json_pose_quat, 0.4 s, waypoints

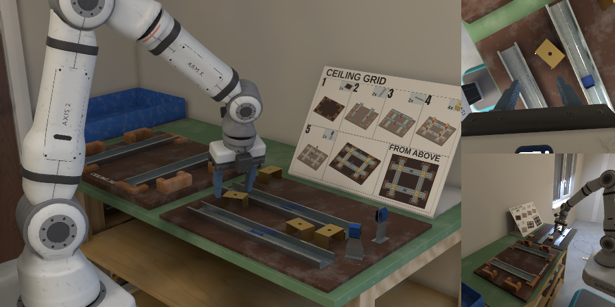R 465 -16 933, 9 31 -95, 97 -25 1, 63. Camera -336 -1067 1471, 57 75 -33, 79 -61 -3
{"arm": {"position": [0.465, -0.016, 0.933], "rotation": [0.095, -0.781, -0.603, -0.132], "gripper": 0.063}}

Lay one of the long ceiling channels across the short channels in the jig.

{"arm": {"position": [0.447, -0.118, 0.910], "rotation": [0.115, -0.662, -0.734, -0.104]}}
